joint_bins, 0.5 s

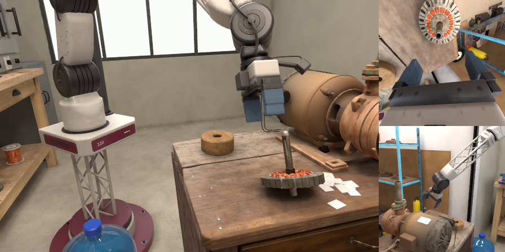R joints 7 16 25 93 -33 32 -22, 905 -158 166, 29 -32 -90, 60 -67 43, 94. Camera 1056 -683 330, -52 79 -34, 84 54 -4

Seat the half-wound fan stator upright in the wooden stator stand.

126 146 130 112 123 125 136 146
